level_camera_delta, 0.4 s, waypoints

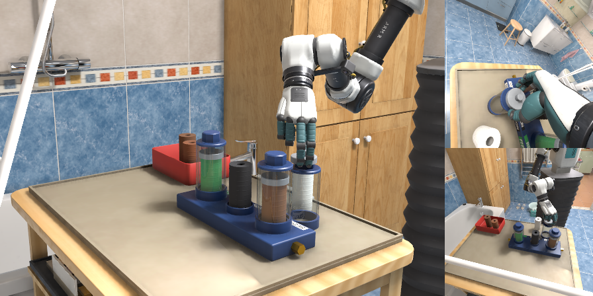R 166 284 1030, 0 100 0, -12 0 -99, 55, tips 15 12 125, 24 83 126, 7 81 125, -10 40 66, -21 39 59. Base. Camera 1244, 0 25 97, 100 0 0

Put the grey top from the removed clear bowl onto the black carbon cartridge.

R500502500500500500492t499501500i500492500m500496500r500500500l500500500 B500500500
